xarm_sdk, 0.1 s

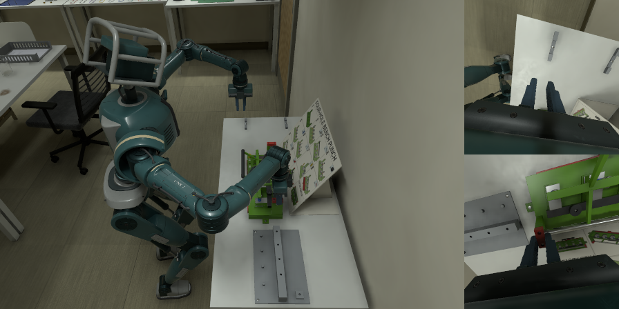R 487 -300 108, 6 -2 -100, 20 98 -1, 15. L 464 250 150, 0 0 -100, 98 -22 0, 20. Base. Camera 217 -1004 1007, 11 73 -67, 98 -19 -4
right.set_servo_cartesian([487.3, -300.0, 108.5, -179.4, 3.5, 168.4])
right.set_gripper_position(117)
left.set_servo_cartesian([463.7, 249.8, 149.7, 179.8, -0.3, 77.4])
left.set_gripper_position(153)
base.move(0.0, 0.0, 0.0)

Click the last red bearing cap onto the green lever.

right.set_servo_cartesian([487.3, -300.0, 101.5, -179.4, 3.6, 168.4])
right.set_gripper_position(66)
base.move(-0.1, -0.2, 0.0)
